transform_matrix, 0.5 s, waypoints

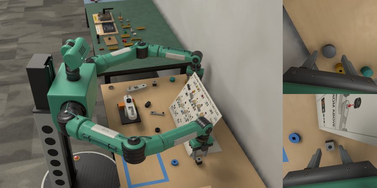R 736 -275 62, 1 0 -100, 93 38 1, 51. L 764 397 51, 0 0 -100, -96 26 1, 70. Base. Camera 497 -1443 1325, -4 80 -60, 100 5 -1
right matrix: -0.377 0.926 0.007 0.736 0.926 0.377 0.002 -0.275 -0.001 0.008 -1.000 0.062; gripper: 0.051
left matrix: -0.264 -0.964 -0.005 0.764 -0.964 0.264 0.004 0.397 -0.003 0.006 -1.000 0.051; gripper: 0.070
base: 0.000 0.000 0.000

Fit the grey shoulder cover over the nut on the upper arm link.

right matrix: -0.377 0.926 0.007 0.736 0.926 0.377 0.002 -0.275 -0.001 0.007 -1.000 0.062
left matrix: -0.265 -0.964 0.000 0.766 -0.964 0.265 0.007 0.396 -0.007 0.002 -1.000 0.018
